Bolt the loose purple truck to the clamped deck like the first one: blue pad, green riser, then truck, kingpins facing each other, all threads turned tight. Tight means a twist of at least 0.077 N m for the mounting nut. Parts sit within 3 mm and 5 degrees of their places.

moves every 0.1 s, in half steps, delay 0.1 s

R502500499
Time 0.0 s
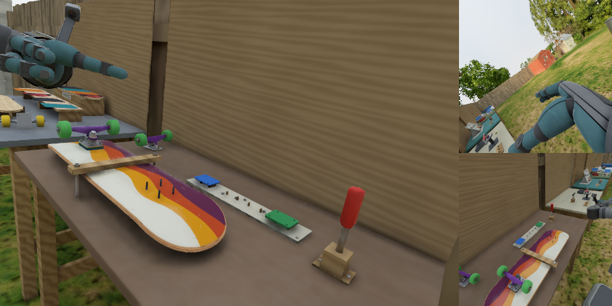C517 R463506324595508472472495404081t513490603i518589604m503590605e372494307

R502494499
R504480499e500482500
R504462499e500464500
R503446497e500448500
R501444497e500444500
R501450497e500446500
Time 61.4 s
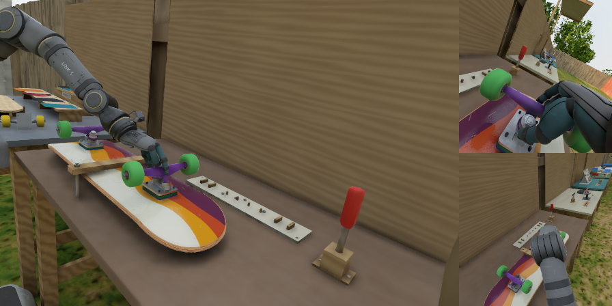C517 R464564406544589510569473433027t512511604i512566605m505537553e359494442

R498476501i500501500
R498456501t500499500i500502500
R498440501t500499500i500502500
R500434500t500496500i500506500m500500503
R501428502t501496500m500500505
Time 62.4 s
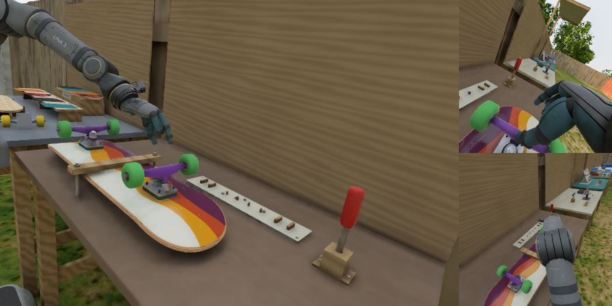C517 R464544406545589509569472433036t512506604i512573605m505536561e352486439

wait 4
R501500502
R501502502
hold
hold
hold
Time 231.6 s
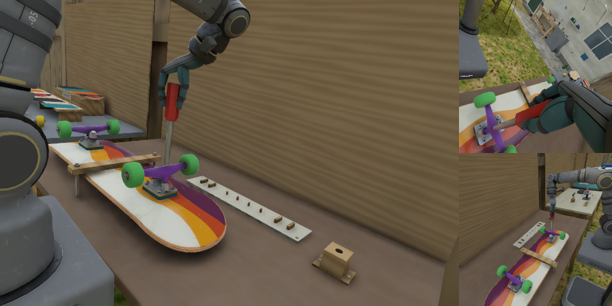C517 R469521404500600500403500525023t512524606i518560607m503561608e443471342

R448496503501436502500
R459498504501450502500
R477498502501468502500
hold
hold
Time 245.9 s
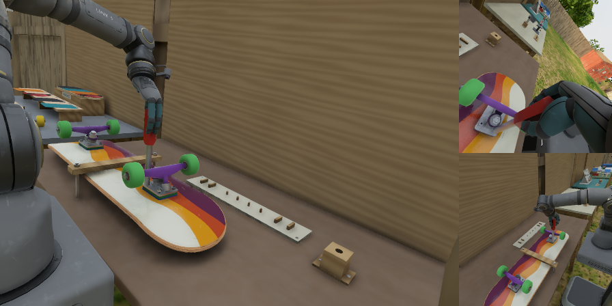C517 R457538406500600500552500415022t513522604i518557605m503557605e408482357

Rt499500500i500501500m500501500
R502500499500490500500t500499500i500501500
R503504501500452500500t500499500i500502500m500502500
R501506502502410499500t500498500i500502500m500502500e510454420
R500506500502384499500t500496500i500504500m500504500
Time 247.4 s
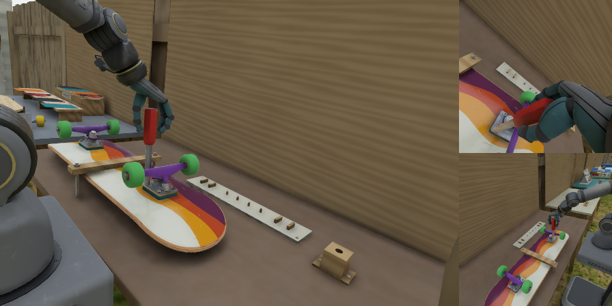C517 R457538406499600499573501568038t512514605i517565606m504565605e416470315

R505498502502382499500
R503496503502380499500
R503496501500376500500
R503496501500368500500
R504500499502362499500
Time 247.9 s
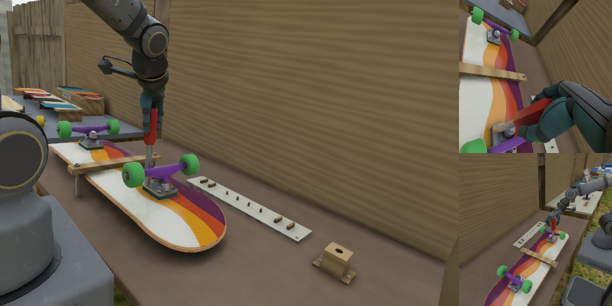C517 R457538406499600499493501600038t512514605i517565606m504565605e433468312

R504502499503356501500
R504502499503354501500
R502500499503354501500
R502500499501354502500
R501500497501366502500
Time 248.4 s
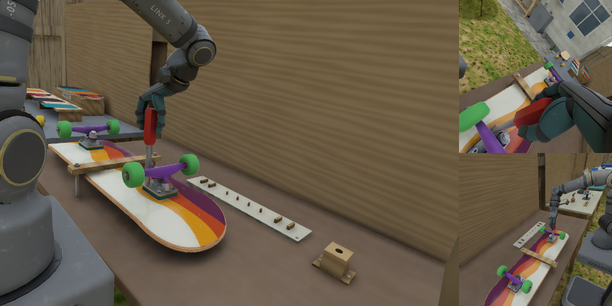C517 R458538406501600499411501545038t512514605i517565606m504565605e438469337

R502500499499406503500
hold
R501500497
hold
hold
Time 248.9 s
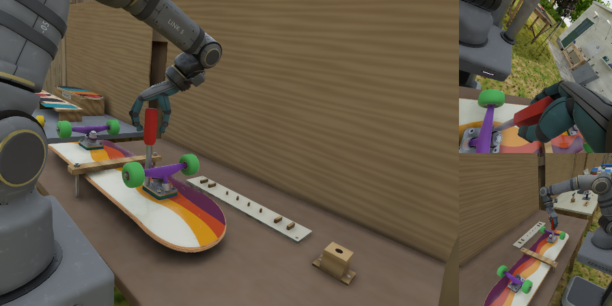C517 R458538406500600500401500484038t512514605i517565606m504565605e440474351

R502500499500500500500t500501500i500499500
R502498499500498500500t500506500i500494500m500495500
R502498499500494500500
R502498499502492499500t500505500i500494500m500495500
R501500497502490499500t500504500i500495500m500495500
R501500497500490500500t500504500m500495500
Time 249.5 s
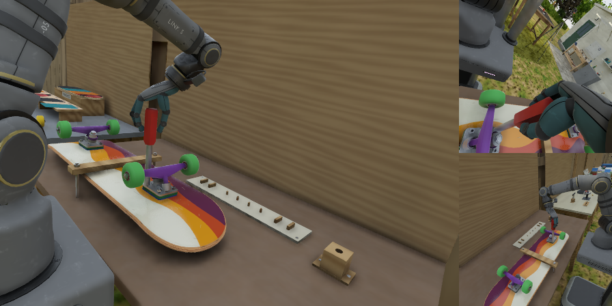C517 R458538406500600500402500481027t513520605i517559606m504560605e440474352

R501498497500498500500t501505499i500496499m500499500
R502500499500540500500t501511497i500492498m500499499
R502500499502590499500t501516495i500489496m500497498
R501500497500626500500
R501498497501640502500t502516496i499488497m500494499
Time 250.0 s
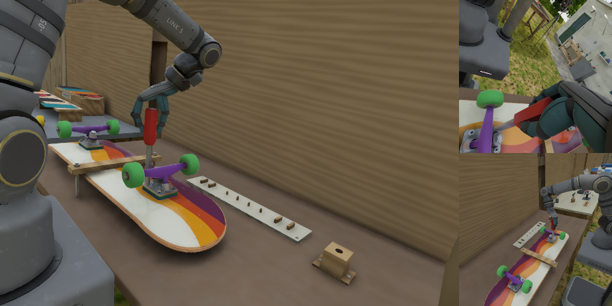C517 R458538406501600500400501497023t512522604i518557606m504558605e440472348

R500496500501644502500i499488497m500495499
R501496502501644502500
R501498504500644500500
R503498503502640499500
R503498501502632499500
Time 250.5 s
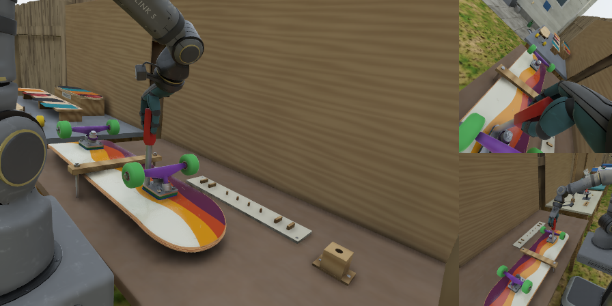C517 R457538406500600499448501585022t511522604i518556606m503557605e436467322

R503498501504624499500t504514496i499489497
R504500501502620499500m500496499
R504500501502618499500
R503498501502622499500m500497499
R501498502500626500500t502514496e418508550
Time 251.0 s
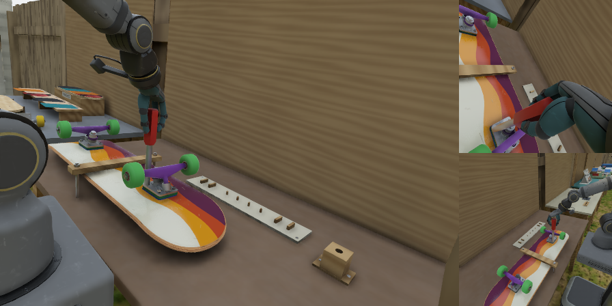C517 R458538406500600499537501593022t513522604i518557606m503557605e424469311

R501496504500634500500
R503494503502636499500
R503494503502614499500
R504496501504586499500t502513497m501497499
R504498499502562499500
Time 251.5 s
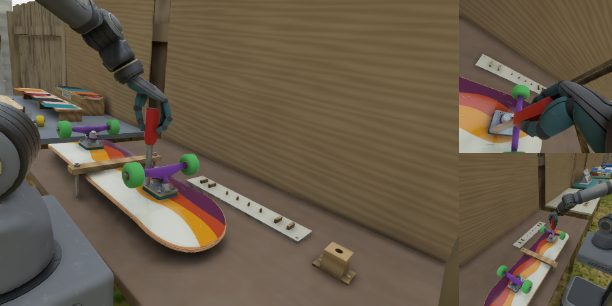C517 R458538406500600499597501526022t513522604i518557606m503557605e414470324

R504502499500554500500e579488538
R502502499500552500500t501509498i500492498m500499499e643490539
R502500499503564501500
R501504497502584499500
R501506497500604500500t502510498
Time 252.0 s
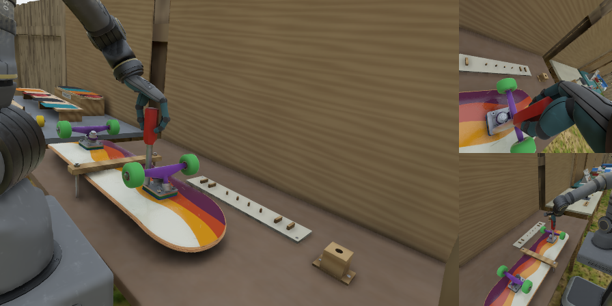C517 R458538406499600500598501482023t512521604i518557606m503557605e435468333

R499506498497622499500t502512497i499491497m500497499e568544597
R500502500496620499500t502514496i499489497e522536581
R500498500497584499500t503516495i499488496m501496499
hold
R501498497500514500500i499487496
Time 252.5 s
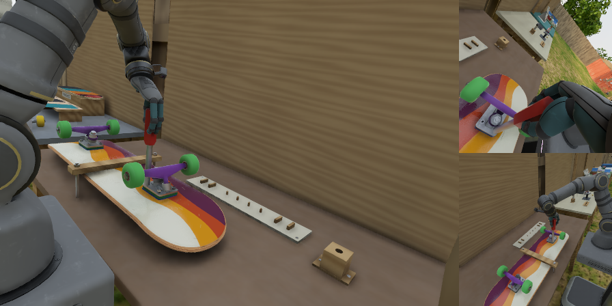C517 R458538406500600500557500418022t512522604i518556605m503557604e451475350

Rt503513497i499489497m500497499
R502498499t502511498i499490498m500498500
hold
Rt502511497
Ri499491497
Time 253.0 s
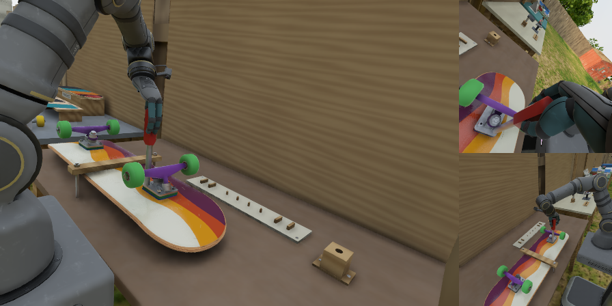C517 R458538406500600500551500414022t513522605i518556606m504557605e451476351

Rt502509498i499492498m500499500
Rt502508499i499493498
Rt502507498i499494498
Rt501503499i500497499
R502498499500498500500t500500499i501500500m500500499e491496499
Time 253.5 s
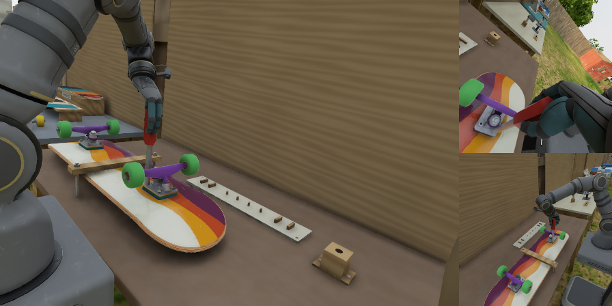C517 R457538406500600500551500414023t513521605i518557606m503557605e451476351

Rt500499500i500501500m500501500e487494498
R502498499500496500500t500499500i500502500m500502500
R501500497500466500500t500498500i500502500m500503500
R501502497500424500500t500497500i500504500m500505500
R503500497500384500500t500494500i500507500m500506500
